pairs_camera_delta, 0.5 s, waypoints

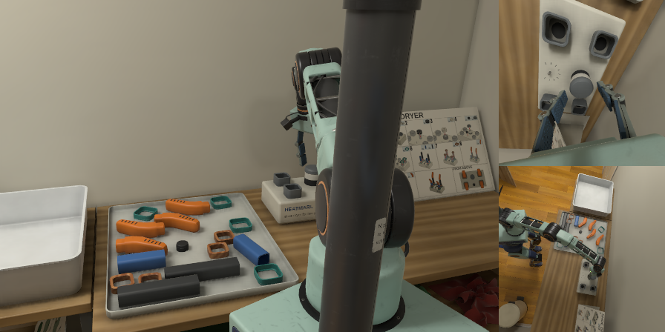R 199 -11 1342, 16 84 52, -72 -26 64, 72. Base. Camera 608, 1 -94 -35

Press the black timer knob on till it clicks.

position x=-26 y=-10 z=-27 rotation rx=-0.6 ry=-0.2 rz=+0.4 | base forward=+0 left=+0 turn_left=+0.0
